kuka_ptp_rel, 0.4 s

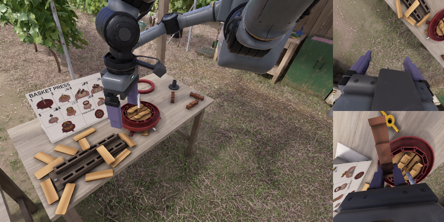R joints 69 13 -98 51 -67 -8 28, 561 -135 975, 0 0 -100, -98 -18 0, 27. L joints 1 123 -4 131 -65 23 135, 324 425 1305, 0 0 -100, 0 -100 0, 94. Torso joints 656. Base. Camera 156 756 1610, 13 -76 -63, -97 -23 8

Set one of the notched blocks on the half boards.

R: PTP_REL {A1 2.53, A2 -12.74, A3 -3.88, A4 -7.18, A5 -1.24, A6 3.73, A7 -13.99}
R: GRIP(0.0)
L: PTP_REL {A1 -0.08, A2 -0.02, A3 0.07, A4 0.05, A5 0.04, A6 -0.03, A7 0.10}
